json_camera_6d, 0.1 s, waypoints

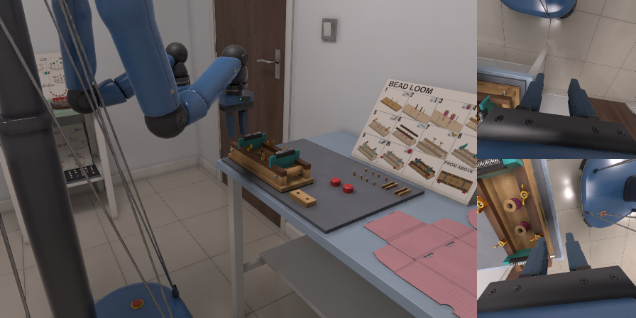R -4 -85 1131, 4 92 39, -87 22 -45, 32. L -190 -139 1277, 6 91 40, -50 -32 80, 42. Base. Camera 515, -2 -92 -39
{"right": {"position": [-0.004, -0.085, 1.131], "rotation": [0.498, 0.322, -0.805, -0.866, 0.224, -0.446], "gripper": 0.032}, "left": {"position": [-0.190, -0.139, 1.277], "rotation": [-0.863, 0.248, -0.440, -0.501, -0.320, 0.804], "gripper": 0.042}, "base": [0.000, 0.000, 0.000]}

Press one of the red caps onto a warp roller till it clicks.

{"right": {"position": [0.027, -0.086, 1.115], "rotation": [0.522, 0.254, -0.815, -0.848, 0.260, -0.462], "gripper": 0.042}, "left": {"position": [-0.191, -0.139, 1.277], "rotation": [-0.863, 0.248, -0.439, -0.501, -0.319, 0.804], "gripper": 0.042}, "base": [-0.001, 0.001, 0.000]}
